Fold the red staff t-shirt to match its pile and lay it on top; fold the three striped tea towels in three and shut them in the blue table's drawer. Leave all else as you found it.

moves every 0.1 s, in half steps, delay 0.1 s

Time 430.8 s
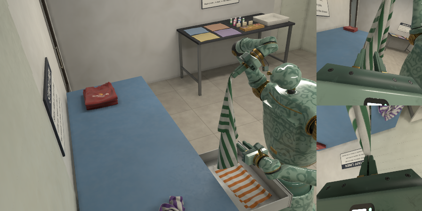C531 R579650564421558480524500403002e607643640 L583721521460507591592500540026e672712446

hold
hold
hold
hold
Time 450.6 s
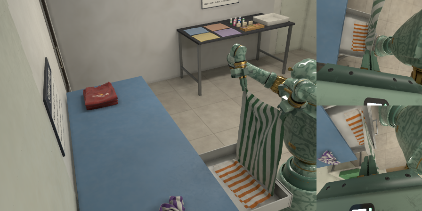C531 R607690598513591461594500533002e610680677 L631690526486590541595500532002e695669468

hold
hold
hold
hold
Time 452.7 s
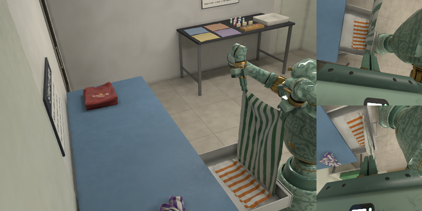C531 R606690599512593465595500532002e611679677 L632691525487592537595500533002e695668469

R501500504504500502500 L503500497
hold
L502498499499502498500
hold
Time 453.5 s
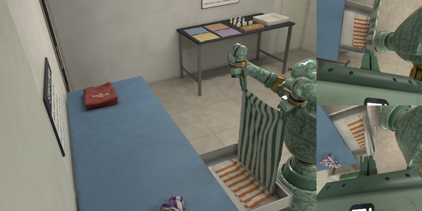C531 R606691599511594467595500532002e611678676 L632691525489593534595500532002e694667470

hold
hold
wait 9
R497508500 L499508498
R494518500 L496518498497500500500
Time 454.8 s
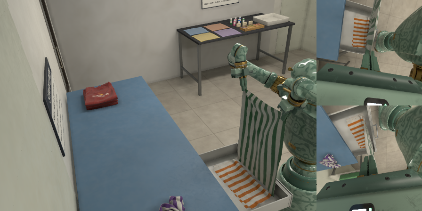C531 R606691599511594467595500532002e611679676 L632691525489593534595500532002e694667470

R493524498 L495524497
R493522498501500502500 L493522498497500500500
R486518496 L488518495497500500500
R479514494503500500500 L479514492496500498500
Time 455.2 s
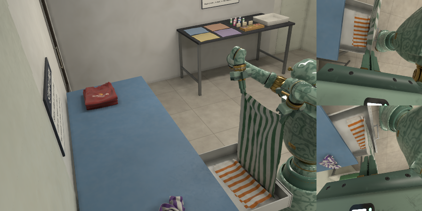C531 R605695599511594468595500532002e610681677 L631695524489594533595500532002e693669469

R475514493504500502500 L474514491
R474514491 L474514491497500500500
R475514490503500503500 L476512491496500501500
R475514493 L476514491
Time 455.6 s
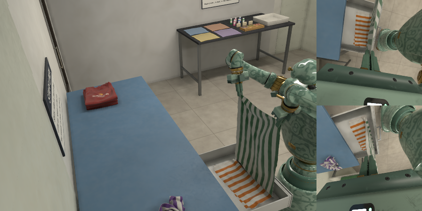C531 R600698597511595470595500532002e609681675 L625698522490595531595500533002e690669470

R468524491504500502500 L470524489497500500500
R463536488 L463536485496500498500
R458542486504500502500 L460542485
R457542487 L458540486497500500500e474508507
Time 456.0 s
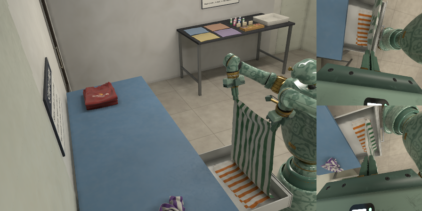C531 R593704595510596472595500532002e607683672 L619704520490596528595500533002e685670471

R460540487504500502500 L460540485497500500500
R460540487 L461540486497500500500
R460540487503500503500 L460542485497500500500
R461540486503500503500 L460540485494500500500
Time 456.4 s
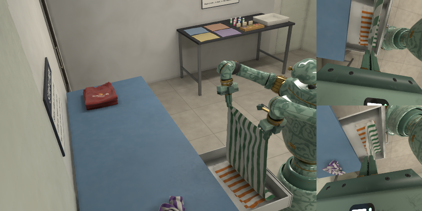C531 R584713592509596474595499532002e605686668 L610712517491596526595500533002e679672473

R463538488504500502500 L464538486
R467536489 L467534489497500500500
R468534491503500503500 L468534488497500500500
R468534491 L470534489
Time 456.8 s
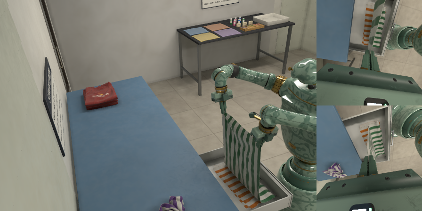C531 R576721590509597477595499533002e602689664 L602721514492597524595500533002e673676475

R467532489503500503500 L470534489497500500500
R468532488 L468534488497502500500
R468534488503500500500 L468532488497500500500
R468534491503500500500 L468534488497500500500
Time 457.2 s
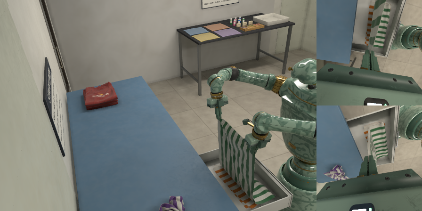C531 R569728587508597478595500533002e601691659 L595728511493597522595500532002e667679477

R468534491503500503500 L468534488496500501500
R471532491503500503500 L471532491
R482518495 L482520495497500500500
hold
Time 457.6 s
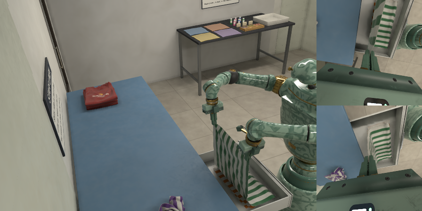C531 R562736585507598480594500533002e599694653 L588736509493598520595500532002e662683480

R501498502
R503498500
hold
hold
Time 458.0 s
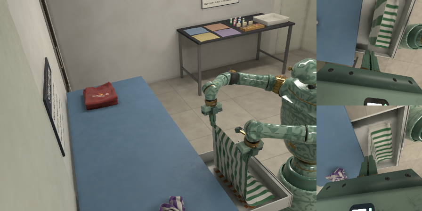C531 R561737585507598481595500533002e599695653 L587737509493598519595500532002e661684481

hold
R500498500
R500498500
hold
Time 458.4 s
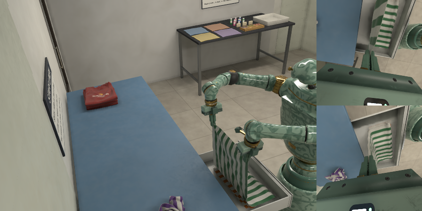C531 R561737585507598480595500533002e599695653 L587737509493598519595500532002e661684481

hold
hold
hold
hold
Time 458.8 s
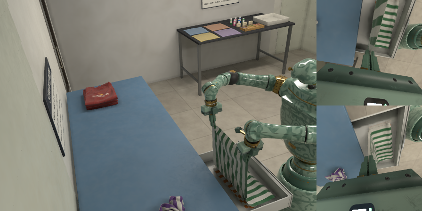C531 R561737585507598480595500533002e599695652 L587737509493598519595500532002e661684481

hold
hold
hold
hold
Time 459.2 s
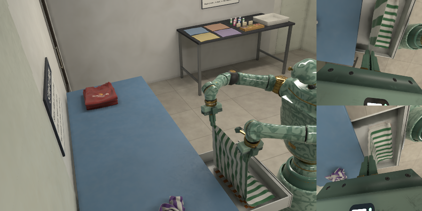C531 R561737585507598480595500533002e599695652 L587737509493598519595500532002e661684481

R517502507 L518502505
R535504512 L533504511
R543506516 L542504514
R542506514 L542506514
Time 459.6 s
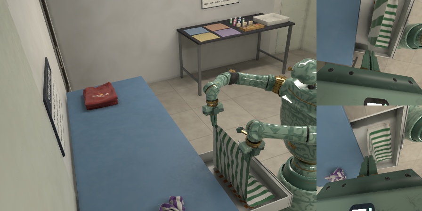C531 R564737586507598481595500533002e599695656 L590737510493598519595500532002e663683479

R540508515 L542508514502500499500
R540508515 L540508513
R542516514 L542516514
R542526514 L542526514e521500484
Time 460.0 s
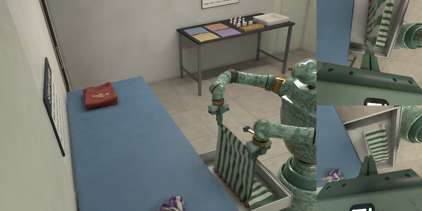C531 R574739589506598480595500533002e601698665 L600739513493598520595500533002e670684473

R539532514503500500500 L540532513499502498500e519502486
R537532515 L540530513e518508484
R539532514503500500500 L540530513497500500500
R542530514503500500500 L542530514497500500500
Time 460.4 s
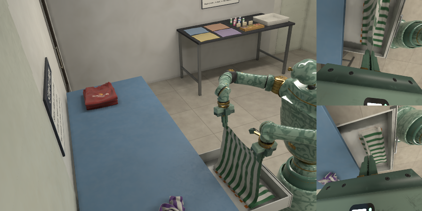C531 R581746592506598482595500532002e601701669 L607745515494598519595500532002e673685470

R540532515503500500500 L542532514496500498500
R539534514503500500500 L539534514
R537536512 L537536512499500498500
R537540512503500500500 L537540512499500498500
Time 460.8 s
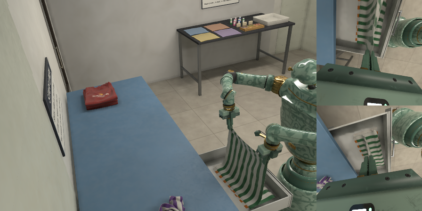C531 R590753595505598483595500532002e603706674 L616753519494598517595500532002e677688467

R536542514 L536542511
R533544514 L536542511
R535544512501500502500 L536544511497500500500
R535544512503500500500 L535542512
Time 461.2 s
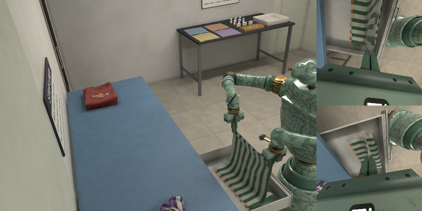C531 R596761597505599485595500532002e603709677 L623761521495599516595500532002e678691465

R536544514 L535542512
R535542512 L536542511499500498500
R536542514503500500500 L537544512
R532540512 L533540511
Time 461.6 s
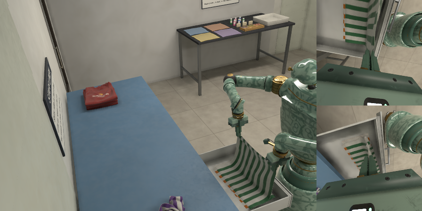C531 R604771600505599486595500532002e604714679 L630771523495599514594500533002e678695464

R521526508 L522524507499502498500
hold
hold
hold
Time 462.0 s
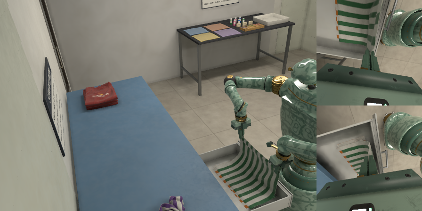C531 R608777601505599487595500532002e605717680 L635776525496599514595499532002e678697463

L500500500
hold
hold
hold
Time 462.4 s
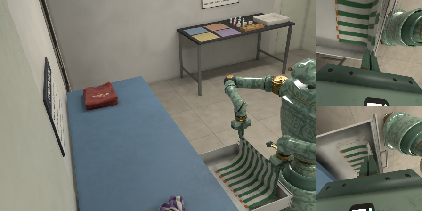C531 R608777601505599487595500532002e605717680 L634777525496599514595499532002e678697463

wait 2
R488506495502498499500 L488504495500500497500
R474512491502498496500 L475510490502498496500
R467514489502500493500 L467514486502498493500
R468512491502500493500 L467512486502500493500
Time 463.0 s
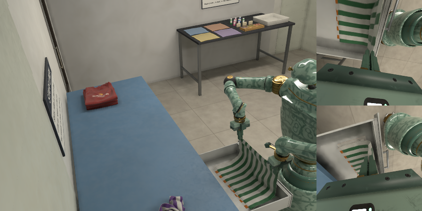C531 R605778600506599487594498533002e604717679 L632778524498599514595498532002e676698464

R470512489503500495500 L468512488502500493500
R470514489505500493500 L468514488502500493500e476502515
R465522488505500493500 L465522488501500492500
R461530489505500490500 L461530486501500492500
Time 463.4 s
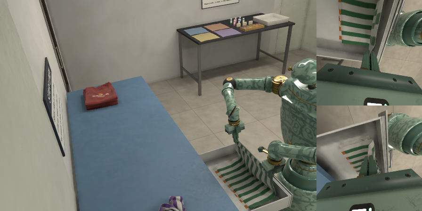C531 R597781597513599490594491533002e602718672 L624781521504599516594491533002e670700468

R460536487505500490500 L461536486502500490500
R458534486505500490500 L460534485502500490500
R458534486505500493500 L460532485502500490500
R460534487505500493500 L460534487502500490500
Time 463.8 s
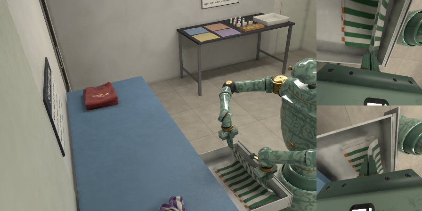C531 R590788595519598493593484532002e600721666 L616788518511598517593484532002e664704471

R467538489505498493500 L465540488501500492500
R471542491505498493500 L471544488499500493500
R475544493506500495500 L475544490499502493500
R475544493506500495500 L475544493499502493500
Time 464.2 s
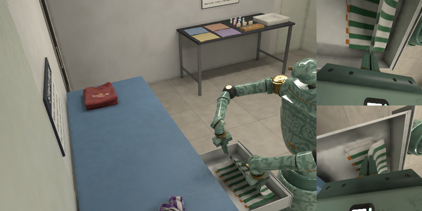C531 R582796592525597497592477532002e599724656 L609796515518597518592477532002e657711478

R475546493506500495500 L474546491498500491500
R475544493505500496500 L475546490499500493500
R481536493503498497500 L482538492499500496500
R489530496 L489528496
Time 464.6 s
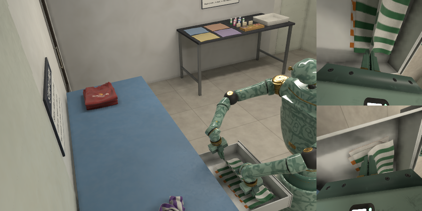C531 R577806591530595501591471531002e599729646 L603806513524595518590471532002e651719486

R492524497 L492524497500500500500
R492524499500500500500 L492526497
R490526498502500499500 L492526497500500497500
R492524497 L493524498
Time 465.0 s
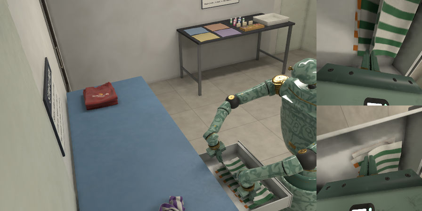C531 R574812590531595501590470532002e600733640 L601812512525595518590470531002e649725491

R496514498 L496514498
hold
hold
hold
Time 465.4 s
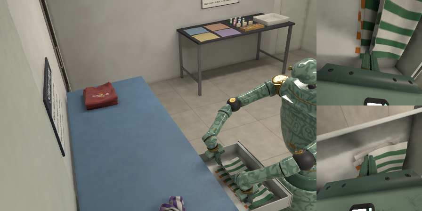C531 R573816589531595502590470532002e601735636 L600816512526595518590469532002e648728494

hold
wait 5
R497500500500500503509 L496498498500500503510
R493498498497502505519 L492498497498502507519
R490498495497502505500 L492498497497502508500
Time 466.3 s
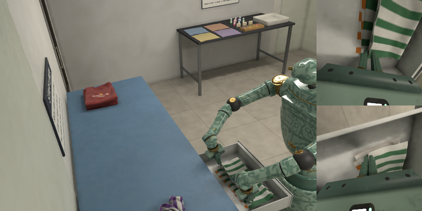C531 R572816589530595502590471531016e601735637 L599816512525595518590471532021e648728494

R490498495498500507511 L490498498498500507511
R490498495498500507500 L490498498498500507500
R490496498497500508500 L490498498497500508500
R487494498495500510500 L489494496496500511500
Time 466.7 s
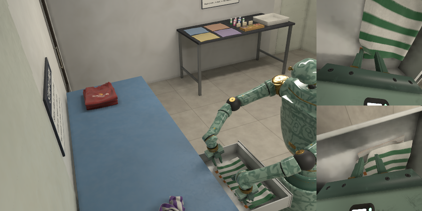C531 R570816588526597500592476531032e601735637 L597816511519597516592476531032e648727493

R489492496495500512500 L489492496496500511500
R488492495496500514500 L488490495495500512500
R486490496496500514500 L488490495496500514500
R488490495495500512500 L488490495496502514500
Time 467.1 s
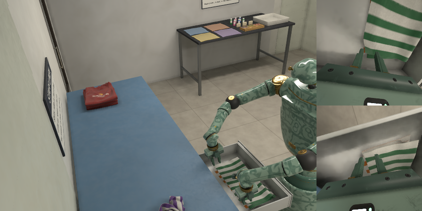C531 R567814587516599496594486532032e600733642 L594814510510599512594487532032e650724489

R489488496495500512500 L489488496496500514500
R496472498495500512500 L496472498495500512500
R502456499496500511500 L501456502496500511500
R504446502497500508500 L504448502497500508500
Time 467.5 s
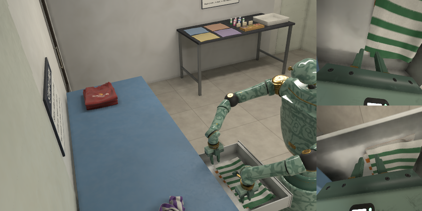C531 R566808587507600493595496532032e599730647 L592808510501600509595496532032e652719485

R507444502497500508500 L505444503498500507500
R515430502495500504500 L515430508500500506500
R530414503 L527414513503500503500
R538406507496500498500 L533404516504500502500
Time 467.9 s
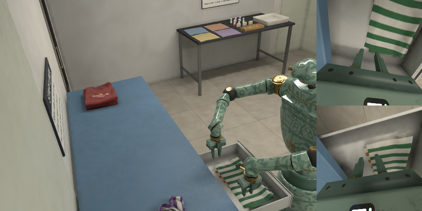C531 R568796587503600491595500532032e599725653 L594796511496600509595501532032e655712480

R539404505495500497500 L534404518506500500500
R538406507 L533404519506500500500
R534412505497500497500 L530412516e528442486
R522442504497500497500 L519444510
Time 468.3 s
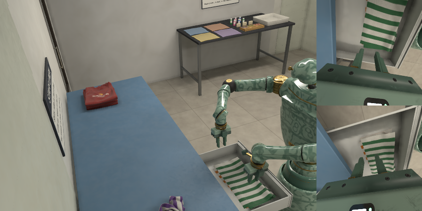C531 R576777589504599488595501532032e599715661 L601776515495599512595501532032e662700474

R510478502 L508478506502500499500
L501498502
hold
hold
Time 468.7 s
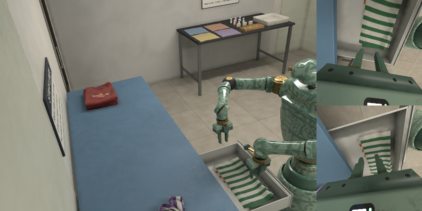C531 R577772589505599487595500532032e599711664 L603772515495599513595501532032e664694473

hold
hold
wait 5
B502501500
B505501500
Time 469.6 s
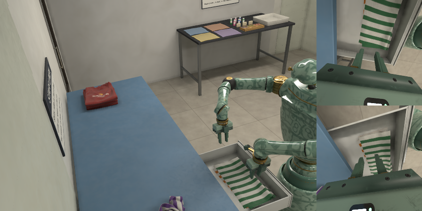C531 R578772589505599487595500532032e599711663 L603772515495599513595500532032e664695473

B508502500
B511503500
B513503499
B515504499
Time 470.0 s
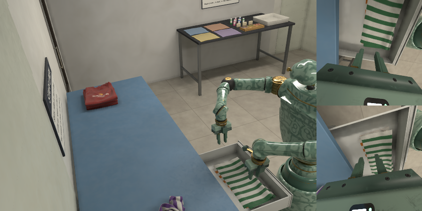C531 R575772587505599487595500532032e596711662 L600772514495599513595500532032e661695472

B517504500
B519505500
B520505500
B521506499
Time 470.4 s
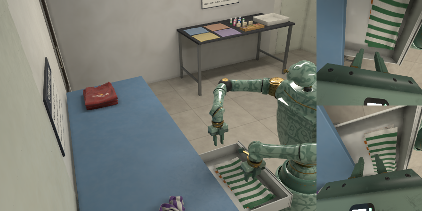C531 R569772583505599487595500532032e590711658 L594772510495599513595500532032e655695468

B522506499
B523506499
B523505500
B522505500
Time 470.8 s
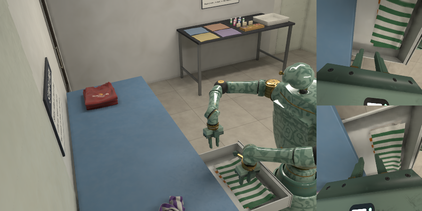C531 R561772578505599487595500532032e583711653 L586772505495599513595500532032e647695463

B521505499
B520505499
B519505500
B518505500
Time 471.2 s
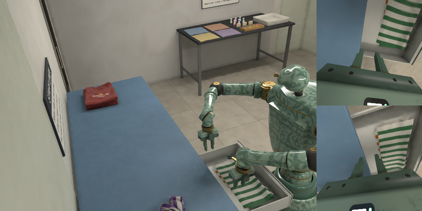C531 R553772574505599487595500532032e575711648 L578772500495599513595500532032e639695458

B516504499
B513503499
B510503500
B508502500
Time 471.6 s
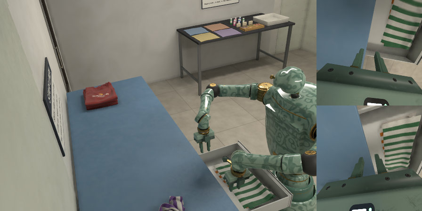C531 R547772570505599487595500532032e569711645 L571772496495599513595500531032e633695454

B505501500
hold
hold
hold
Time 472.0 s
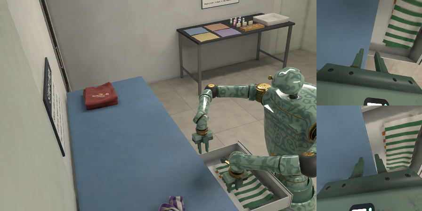C531 R545772569505599487595499532032e567711643 L569772495495599513595500531032e631695453

hold
hold
L486482478495488507500
L470464454492474515500
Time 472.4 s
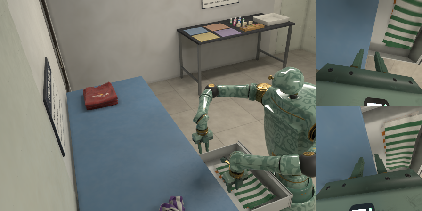C531 R545772569505599487595500532032e567711643 L570772495495599513595500531032e631695453

L464456441490468519500
L464456441489468521500
L466456442489468521500
L466454442489468518500
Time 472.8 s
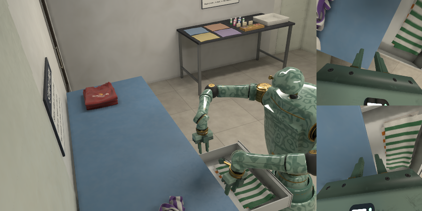C531 R545772569505599487595500532032e567711643 L563764484482598504586514550032e635691451

L464454441489468518500
L464460444490470519500
L463478452497470518500
L463496461506470516500
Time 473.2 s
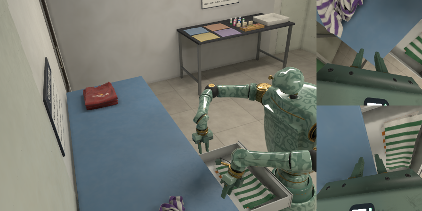C531 R545772569505599487595500532032e567711643 L555755472469595491569529566032e637687450

L461506465510470515500
L461508468510470515500
L461508468510470515500
L461508468512470516500
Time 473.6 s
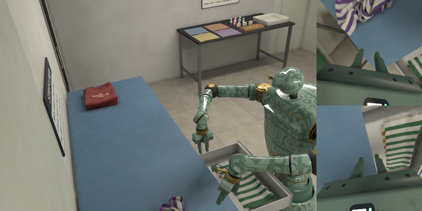C531 R545772569505599487595500532032e567711643 L547755464461592489549530582032e636691450

L460506466512470516500
L461508465512470516500
L463506466512470516500
L463506466509470516500
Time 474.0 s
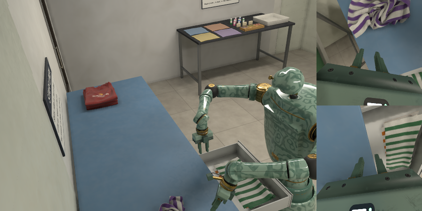C531 R545772569505599487595500532032e567711643 L538757457454588488527527593032e633696450

L461506465509470516500
L461508465512470516500
L463506464512470516500
L465506467510472515500
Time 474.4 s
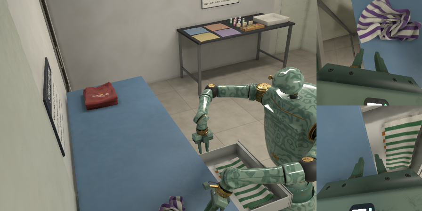C531 R545772569505599487595500532032e567711643 L530759449448584484503520598032e630701452

L479502482505484509500
L492500494
hold
hold
